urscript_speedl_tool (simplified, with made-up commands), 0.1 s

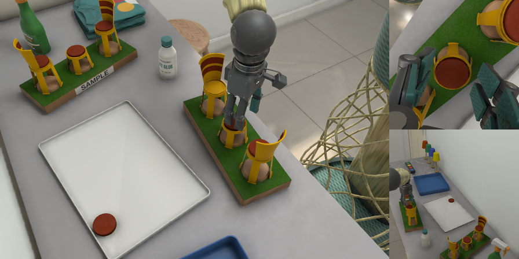R 116 656 603, 1 100 1, -58 1 -81, 59. Base. Camera 797, 0 77 64, 100 0 0

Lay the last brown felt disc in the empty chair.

speedl(in_tool([0.008, 0.001, -0.060, 0.00, 0.00, 0.00]), a=5)
rq_move(121)
set_base([0.000, 0.000, 0.00])
